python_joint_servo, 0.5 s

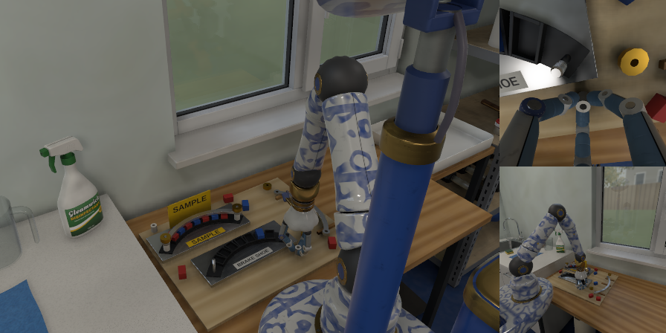R joints 23 36 0 126 1 19 107, 395 -138 34, 0 1 -100, -65 -76 -1, 12, tips 0 -13 146, 13 7 146, -12 7 146. Torso joints 568. Base. Camera -281 491 905, 69 -47 -55, -56 -83 1
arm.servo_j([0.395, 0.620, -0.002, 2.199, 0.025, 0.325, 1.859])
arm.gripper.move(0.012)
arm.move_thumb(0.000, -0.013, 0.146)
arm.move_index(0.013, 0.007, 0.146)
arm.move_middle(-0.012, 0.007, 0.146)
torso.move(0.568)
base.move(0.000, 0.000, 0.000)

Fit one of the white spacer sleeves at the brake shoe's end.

arm.servo_j([0.318, 0.509, -0.070, 2.165, 0.085, 0.475, 2.004])
arm.gripper.move(0.000)
arm.move_thumb(0.000, -0.001, 0.140)
arm.move_index(-0.003, -0.002, 0.136)
arm.move_middle(0.003, -0.002, 0.137)
